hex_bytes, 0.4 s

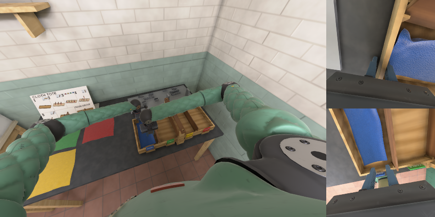R -92 712 384, 0 100 0, 95 0 32, 29. L -220 838 598, 0 100 0, 33 0 -95, 20. Base. Head -20 48. Camera 864, 0 75 66, 100 0 0

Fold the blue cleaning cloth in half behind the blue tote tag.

800800800800800800BD67768007F6800800800D06800800800800800
